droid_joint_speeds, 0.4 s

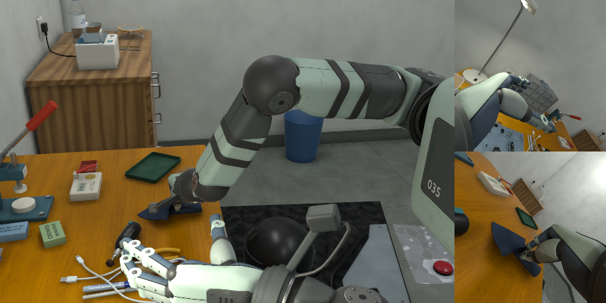R joints 107 -13 -16 93 39 -9 81, 509 -415 42, 7 -34 -94, 15 -93 35, 0, tips 12 31 106, 14 46 106, 5 37 58, -9 34 51. L joints 138 47 13 128 -45 27 7, 523 112 334, 32 -95 3, -95 -32 4, 81, tips 13 10 103, 18 -89 104, 3 -89 105, -11 -90 102. Torso joints 655. Camera 527 520 628, -13 -89 -44, -99 14 0

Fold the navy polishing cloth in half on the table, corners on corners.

[-0.06, -0.01, 0.15, -0.04, 0.15, -0.01, 0.04, 1.00, 0.000, 0.000, 0.000, 0.000, 0.000, 0.000, 0.000, 0.000, 0.000, 0.000, 0.000, 0.000, 0.01, 0.00, 0.00, 0.00, 0.01, 0.00, 0.01, 0.00, 0.000, 0.000, 0.000, 0.000, 0.000, 0.000, 0.000, 0.000, 0.000, 0.000, 0.000, 0.000, -0.003]
